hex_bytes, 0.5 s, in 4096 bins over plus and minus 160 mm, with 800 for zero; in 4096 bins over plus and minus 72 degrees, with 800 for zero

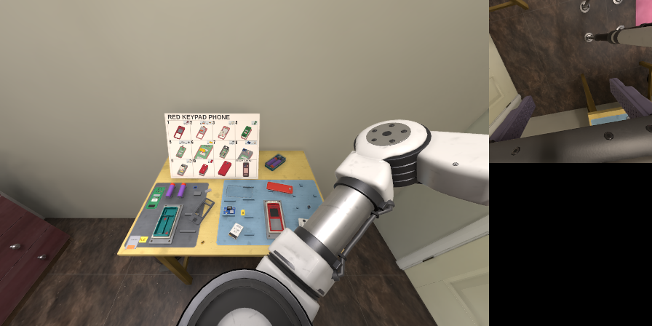R 363 292 -112, 0 100 0, -100 0 -1, 110. Base. Head 0 43. Camera 595, 0 68 73, 100 0 0

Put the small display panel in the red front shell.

436A3D92B7F88027227DF800800800800800
